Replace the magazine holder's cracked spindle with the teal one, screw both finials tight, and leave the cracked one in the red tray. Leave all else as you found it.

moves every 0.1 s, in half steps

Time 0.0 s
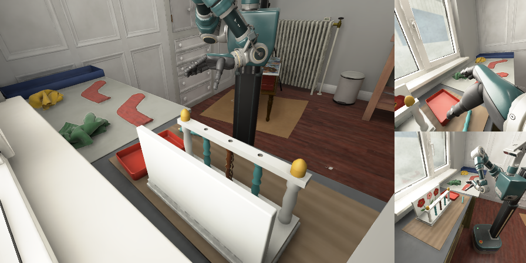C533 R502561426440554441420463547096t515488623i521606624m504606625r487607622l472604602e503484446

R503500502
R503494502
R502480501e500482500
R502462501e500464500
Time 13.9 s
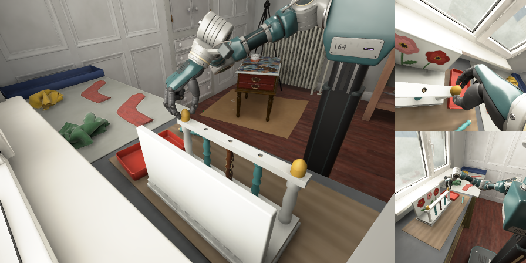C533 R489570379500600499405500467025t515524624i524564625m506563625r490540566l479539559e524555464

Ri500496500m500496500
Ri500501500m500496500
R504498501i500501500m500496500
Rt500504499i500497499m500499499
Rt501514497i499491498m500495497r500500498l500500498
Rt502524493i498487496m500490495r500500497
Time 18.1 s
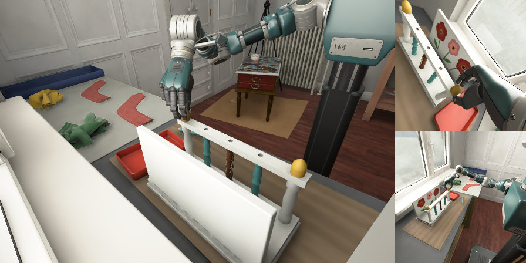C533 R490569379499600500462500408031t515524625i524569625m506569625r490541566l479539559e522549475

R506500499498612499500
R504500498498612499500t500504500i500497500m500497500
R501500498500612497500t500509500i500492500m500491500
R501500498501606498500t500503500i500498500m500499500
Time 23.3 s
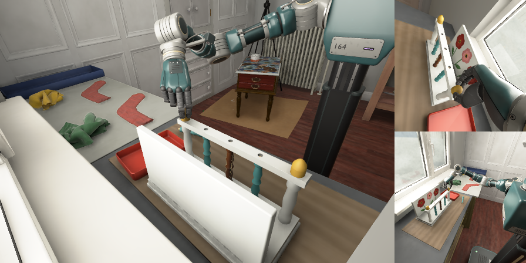C533 R490569379500600501518501402018t517530624i523563624m505563625r490541557l478541552e521547471

R498498499497388500500
R500498497497386500500t497517494r499501499l500501499
R500498497497394500500t497512497i500494499m500495498r500501499
R502498497498432499500t499504499i500498499m500498499l501500500
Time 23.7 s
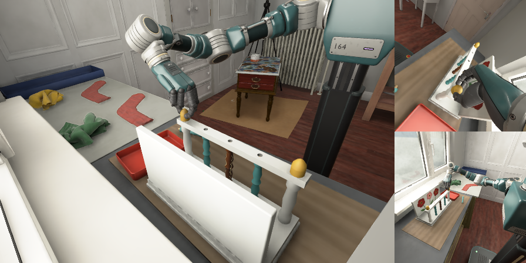C533 R489569379500600500575500434018t517531624i523564625m505564625r490542556l478542551e519541452

Rt500499500i499500500m500501500r500499501l500499501
Rt500499500i499501500r500499501
Rt499498500i500502500m500502500
Rt499498500i500502500m500502500
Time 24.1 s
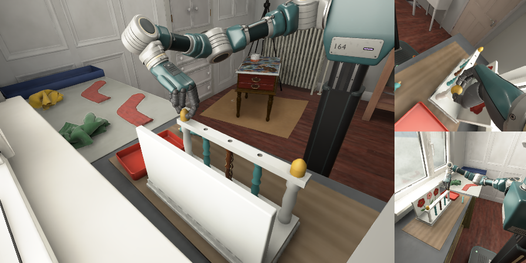C533 R489569379500600500582500443023t517528624i523566625m505566625r490541557l478541552e519540449

Rt499498500i500503500m500502500
R503498500499506502500i500501500
R503496500499542502500i500499500
R503498502500582500500
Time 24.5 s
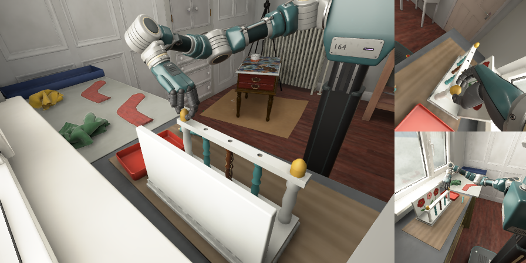C533 R489569378499600499570500429026t516526624i523567625m506567625r490541557l478541552e519541452

R504498505501604498500e505532599
R505496504501610498500m500501500
R504496501500612500500t500499500r500500502l501500501
R504498498498612499500i500501500
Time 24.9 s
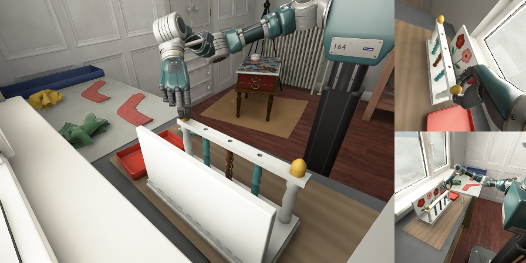C533 R490569379500600500500500400027t516526624i523567625m506568625r490541558l478541552e521546471

R504500498498612499500l500500502
R504500498498612499500r500500502
R504500498500612500500t499499500m500501500r500499503l500499504
R504500498500612500500t499502500m501498500r500499507l501498506
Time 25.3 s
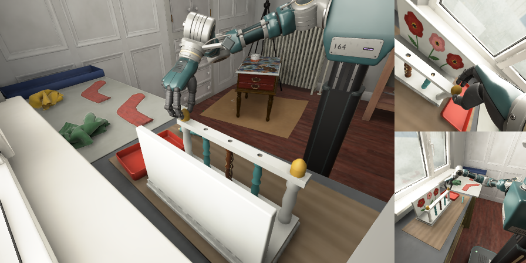C533 R490569379500600500437500423028t516525624i523568625m506569625r490541561l478541555e522548475

R503500500500614500500t499508500i501494500m501492500
R503500500500606500500t499503500i501497501m501498500
R503498500501568498500t500505499i500499500m500499499r500501500l501500500
Rt502512497i499498499m499497498r500500497l500500498
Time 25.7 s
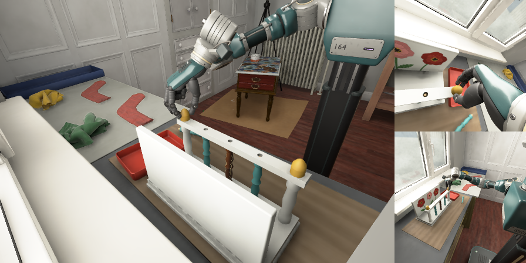C533 R490569379500600499402500479022t514528624i524565625m507566625r490540566l479539559e522551462

R502500501503502500500t503518494i499494497m499492496l501500497
R502498501502490501500i499494498m500493497r500500497
R500498500500454500500t503518494i499492498m500491497r500500497l501501497
R500498500500416500500r500500497
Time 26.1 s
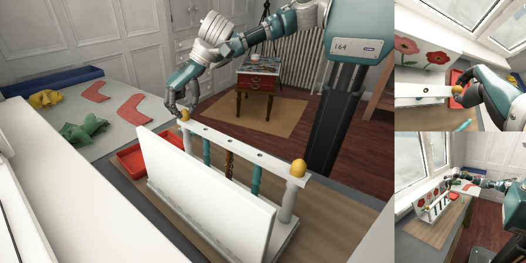C533 R490569379500600500405500469019t515530624i523564624m506564624r491540562l479539556e522551465

R502496501500394500500m500492498r500500497l500500498
R502496501500388500500r500500497l500500498
R501496498499386502500t501518495l500500498
R503496500499388502500
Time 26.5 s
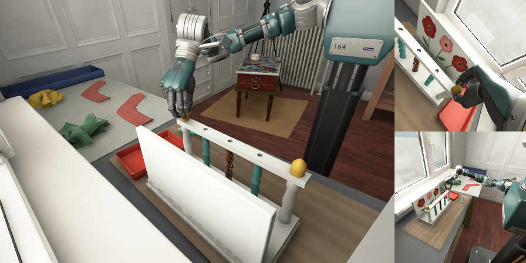C533 R490569379500600501462501408019t516530624i524564625m506563625r491540558l479540553e522548476

R503496500497388500500t500518494r499501498l500501498
R501496498498388499500
R501496498497388500500
R501498498497390500500r500502499l500501499
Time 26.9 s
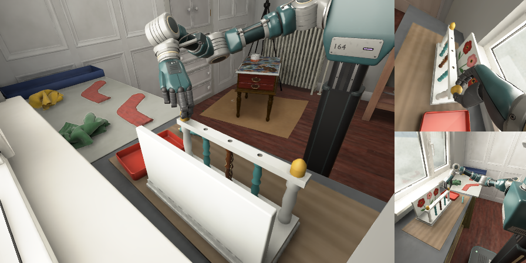C533 R489569379500600500538500408019t516530624i524564625m506563625r490541557l479541551e520546467

R501498498499390502500
R502498497499396502500t500513496i499494498m500494498r500501500
R502496497500434500500t500504499i500498499m500498499r500499500
Rt499499500i500501500m500501500l500499501
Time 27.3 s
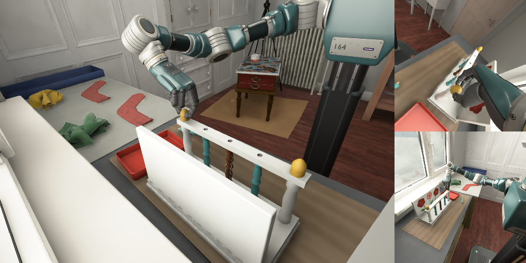C533 R489569379500600499582499443020t518529624i524565625m507564625r490541556l478542551e519539449

Rt498499500m500502500r500499500
R504498501t498498500i500501500m500502500
Rt499498500i500502500m500503500
Rt500497500i500503500
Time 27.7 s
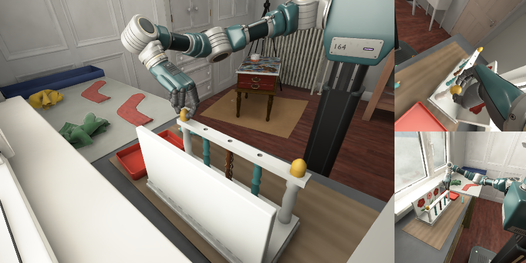C533 R489568379500600499582499443024t516527624i524566625m507566625r490541557l478541552e519539449

Rt500498500i500501500
Rt499498500m500502500r500499502l501500502
Ri500501500r500499506l501499504
R505498504l500499503
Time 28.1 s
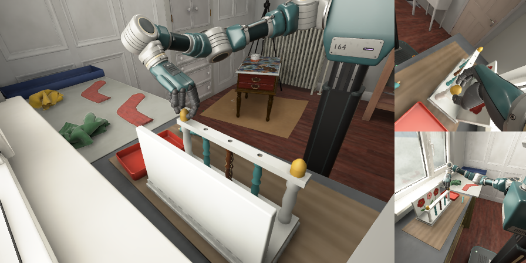C533 R489569379500600499582499443029t516525624i524568625m507569625r490540560l479540554e519539449

Rl500499505
R503500502r500500502
Rr500500502l501500503
Rr500500502
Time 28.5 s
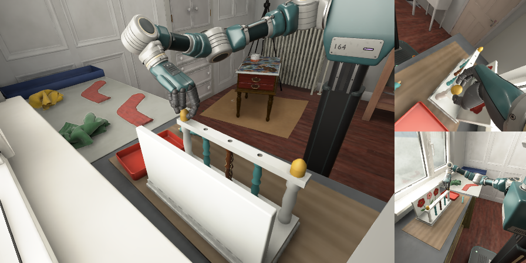C533 R489569379500600499582499443030t516525624i524569625m507569625r490540564l479539559e519539449

R504498501500522500500r500500502l500500501
R503498502500562500500
R502498507502596501500r500501501e504532598
R504496505500610500500
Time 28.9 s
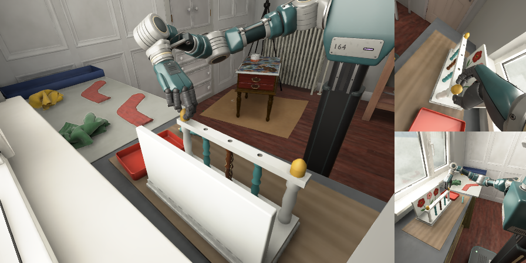C533 R489569380500600500556500417030t516525624i524569625m507569625r490540565l478539559e519544460

R504496501500610500500
R504498498498608499500
R504500498500608500500
R506500499500606500500
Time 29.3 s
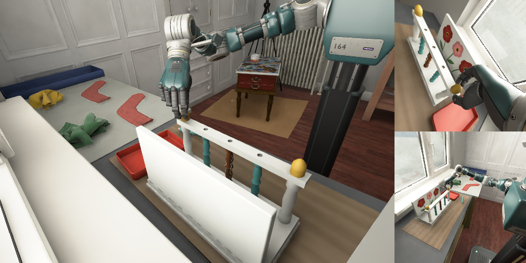C533 R489569380500600501473500404030t516525624i524569625m507569625r490540566l478539559e521546476

R506498499498606499500
R504500498498610499500
R504500498500612500500t499504500i499497500m500496500
R501500498500612500500t499509500i499491500m500490500
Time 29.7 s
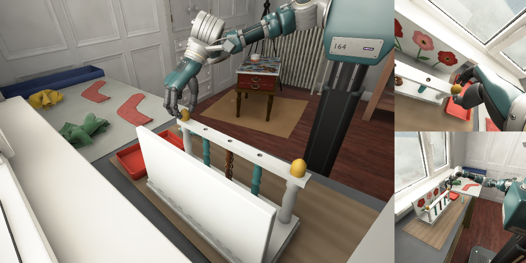C533 R490569379500600500414500450026t515527624i524568625m507567625r490540566l478539559e522548472

R503498500500596500500t500502500i499500500m500499500
R503500500501554498500t501507498i500498499m499498499r500500499l501500499
Rt503515495i499495498m499496497r500500497l501500497
Rt503519494i499491498m499492497
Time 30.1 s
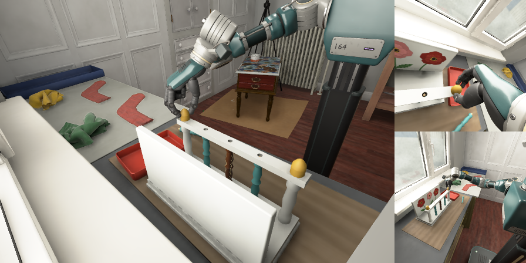C533 R490569379500600499402500481019t515530624i523565625m506564624r490540564l479539557e522550463

R502498501502482501500r500500497l501500497
R502498501502442501500t502518495i499491498m500493498r500500497l501500498
R502498501500406500500l500500498
R502498501500390500500t501516495i499493498m500495498r500500497l500500498e499476572
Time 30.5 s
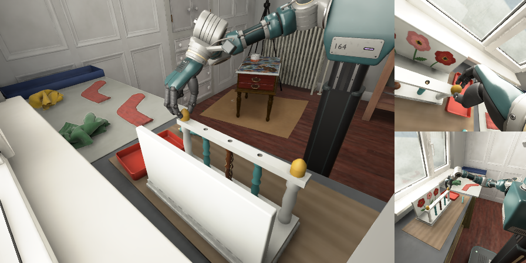C533 R490569379500600500420500440018t515531624i524565625m506563625r491540560l479539555e522549471

R502498501500388500500t501517494i499491497m500493497l500500498
R502498501500390500500r499501497l500501498
R502498501497392500500l500501498
R502496501497392500500
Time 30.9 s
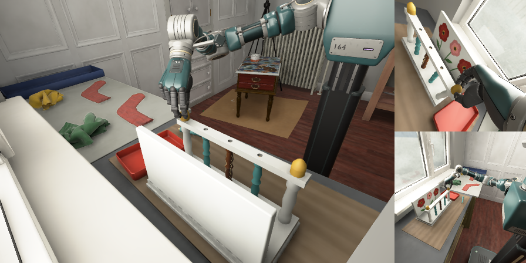C533 R489569380500600500484500401018t515531624i524565625m506564625r490541557l479540552e521545477

R502496501499390502500r500501499l500501499
R503496500499388502500
R503498500498388499500
R503498500498388499500t501516495i498490497r500501499l500501499
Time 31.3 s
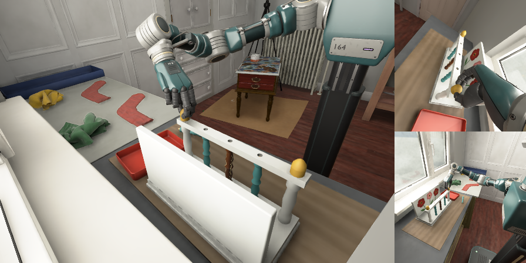C533 R489569379500600499558499419018t514532623i524565625m506564625r490542557l478541551e519543463

R504498501499402502500t501510497i499493498m500495498
R504496501499444502500t500502500i500498500m500499500r499500500l500499500
Rt500499500i500501500m500501500r500499501l500499501
Rt500499500i500502500m500502500
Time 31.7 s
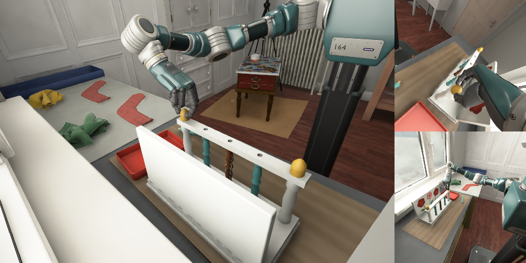C533 R489568379500600499582499443021t514530624i524566625m506565625r490541557l478541551e519539450

R503498502502500501500t500499500i500502500m500502500
Rt501498500i500503500m500502500
Ri500502500
Ri500501500m500501500
Ri500499500
R504500498
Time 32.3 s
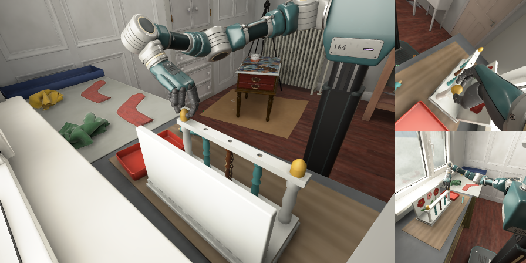C533 R489568380500600499583500444026t515528624i524569625m506568625r490541557l478541552e519539450

hold
R504498498t500498500r500500502l501500501
Rm500501500l501499504
Rt500497500i500501500r500499506l500499503
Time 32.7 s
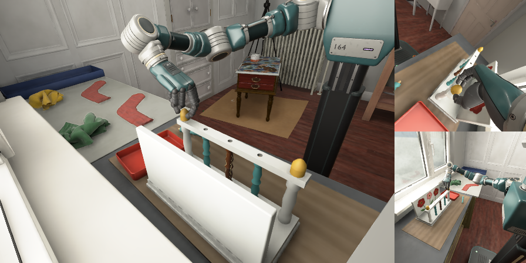C533 R489568379500600499583500443027t515526624i524568625m506568625r490541559l478541553e519538449

R504498501500502500500l501498503
R504498501500530500500r500500502l501498503
R503498500500572500500r500500502
R503498502500600500500r500500502l500500502
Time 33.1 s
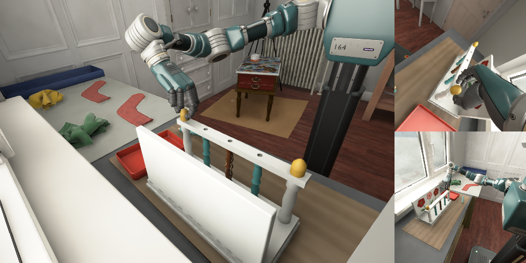C533 R489569379500600500568500426030t515525624i524569625m506569625r490540563l479538557e519542456

R505498504500610500500e508524602
R506498499500610500500r500500502
R507500498500608500500l500501501
R505500496498608499500
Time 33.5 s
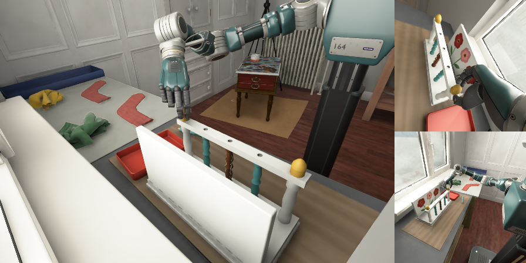C533 R489569379500600500507500400030t515525624i524569625m506569625r490540565l479538558e521545474

R504500498498606499500
R503498500498608499500l500500501
R503500500500610500500
R503500500500612500500t500504500i500495500m500495500
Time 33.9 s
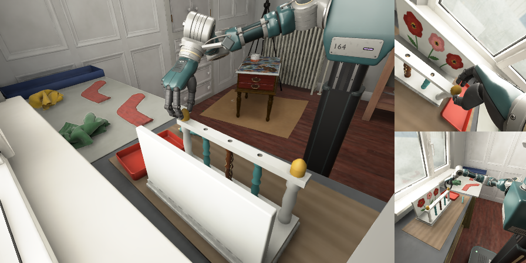C533 R490569379500600500429500430030t515525624i524569625m506569625r490540566l478539560e521546475

R504500498501612498500t500510500i500490500m500490500
R503498500500588500500t500502500i500499500m500499500
R503498500500546500500t501507498i499499499m500498498r500500498l501500498
R503500500501512498500t504515496i498496498m500495497r500500497
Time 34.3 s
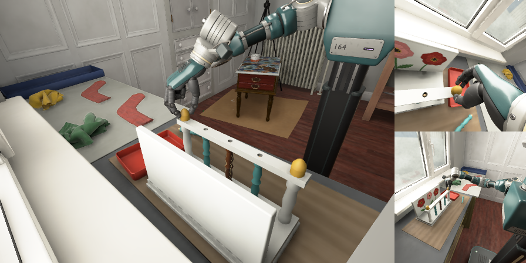C533 R490569379500600499402500481022t513528624i524565625m506565625r490540566l479539559e521549463

R503500500501498498500t503518495i499493498m500492497l501500497
R503498500502474501500r500500497
R501498498502432501500t502518494i499492498m500492497r500500497l501500497
R500498500500402500500i499492498r500500497
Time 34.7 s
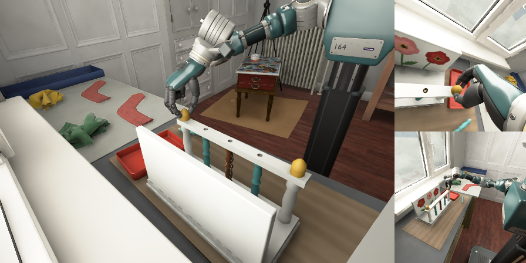C533 R490569379500600500405500469019t514530624i524564625m506563624r490540562l479539557e521548467

R502498501500390500500t502519494r500500497l500500498e501478568
R503498500500390500500r500500497l500500498
R503498500499392502500
R503496500497394500500r499501498l500501498
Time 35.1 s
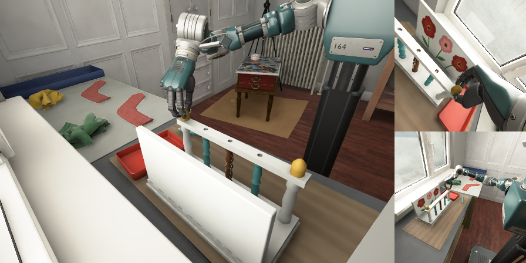C533 R490569379500600501461501408018t514530624i524563625m506563624r491540558l479539553e521545477

R500496500498394499500
R501496498498394499500
R501498498499392502500t501518494r500501499l500501499
R501498498499390502500
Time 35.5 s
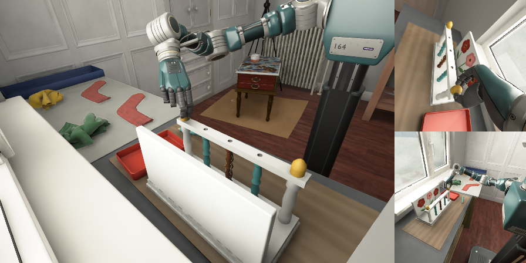C533 R489569379500600500534500406018t515530624i524564625m506563624r490541557l479540552e520544467

R501498498499388502500
R504498498499404502500t500511497i499495498m500495498
R504498498500446500500t500502500i500499500m500499500
Rt499499500i500501500m500501500
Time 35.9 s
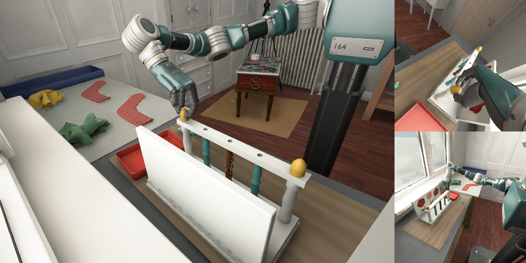C533 R489569379500600498582499443019t516529624i524564625m506563625r490541557l478541551e519538450

Rt499499500i500501500m500502500
Rt499498500i500502500m500502500
Rt499498500i500502500m500503500
Rt499497500i500503500
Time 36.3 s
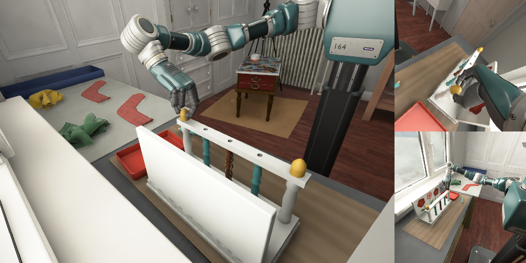C533 R489568379500600499583499444024t516527624i524567625m506566625r490541557l478541551e519538449

Rt499498500i500501500
R503498502500516500500i500501500m500502500r500498503l500499502
R503498502502558501500t500499500r500499506l500498505
R502498504502594501500l500499504
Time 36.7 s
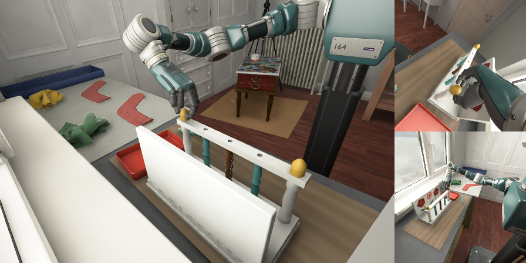C533 R489568378500600499578499437028t515525624i524568625m506568625r490540558l478540553e519540454

R504498505500608500500r500500503e506526608
R506496502498610499500i500501500m500501500r500500502l501500502
R506498499500610500500r500500502
R505498496500608500500r500500502
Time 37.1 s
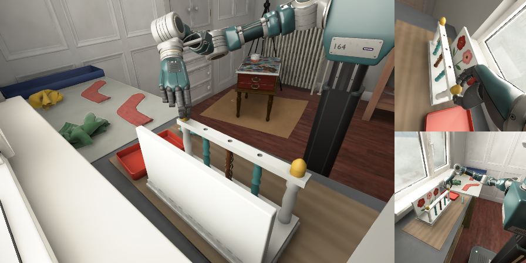C533 R489569379500600500504500400030t515525624i524569625m506569625r490540563l479539557e520544474

R505500496498606499500r500500502l500500502
R504500498498606499500r500500502
R504500501500608500500l500500502
R503498500500610500500t500503500i499497500m500498500
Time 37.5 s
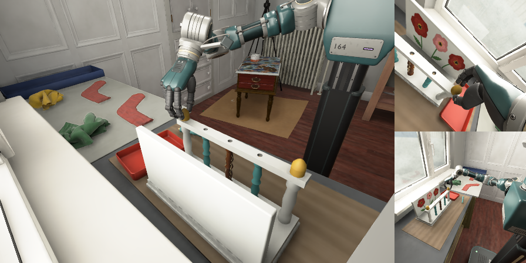C533 R490569379500600500435500424030t515525624i524569625m506569625r490540566l478539559e521544476

R501500498500612500500t500509500i500492500m500492500
R503500500500602500500t500501500i500498500m500499500
R504498498500564500500t501506498i500499499m500499499r500500499l500500499
R503500500t503513496i499497498m500497498r500500497l501500497
